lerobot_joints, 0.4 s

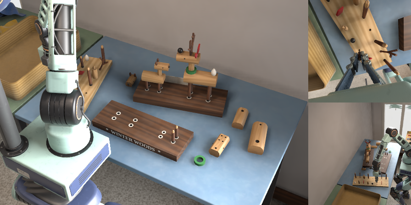R joints -24 33 27 117 -25 36 69, 325 315 99, 0 0 -100, 0 -100 0, 10. Torso joints 344. Base. Camera -602 -708 1208, 63 38 -68, 51 -86 -2
{"j1.pos": -24.3, "j2.pos": 32.9, "j3.pos": 27.2, "j4.pos": 116.7, "j5.pos": -25.1, "j6.pos": 35.8, "j7.pos": 68.5, "grip.pos": 8, "t1.pos": 344.2, "forward.pos": 0.0, "left.pos": 0.0, "turn_left.pos": 0.0}

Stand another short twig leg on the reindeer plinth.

{"j1.pos": -12.4, "j2.pos": 20.5, "j3.pos": 33.7, "j4.pos": 120.6, "j5.pos": -16.3, "j6.pos": 43.5, "j7.pos": 56.6, "grip.pos": 0, "t1.pos": 344.0, "forward.pos": 0.0, "left.pos": 0.1, "turn_left.pos": 0.0}
